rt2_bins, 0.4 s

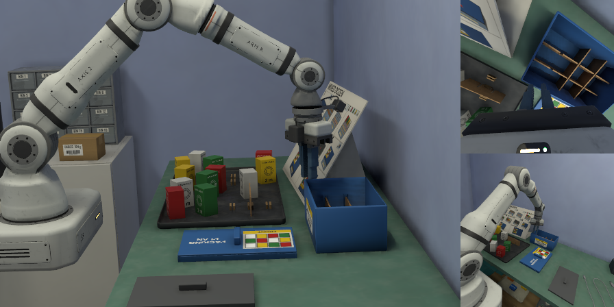R 679 56 123, 0 0 -100, 59 -80 0, 14. Base. Camera 572 -1500 520, -4 98 -22, 100 4 -4

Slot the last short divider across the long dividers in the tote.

0 102 156 127 128 127 186 223 128 128 128
